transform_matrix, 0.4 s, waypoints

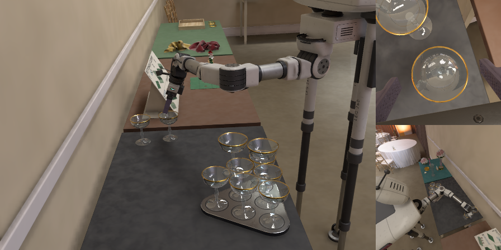R 740 -358 169, 33 -15 -93, -44 -90 -1, 110. Base. Camera 1163 1199 826, -28 -86 -43, -94 34 -6
matrix: 0.839 -0.436 0.327 0.740 -0.409 -0.900 -0.150 -0.358 0.360 -0.008 -0.933 0.169; gripper: 0.110
base: 0.000 0.000 0.000

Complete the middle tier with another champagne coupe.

matrix: 0.837 -0.437 0.329 0.741 -0.409 -0.900 -0.154 -0.367 0.363 -0.006 -0.932 0.165
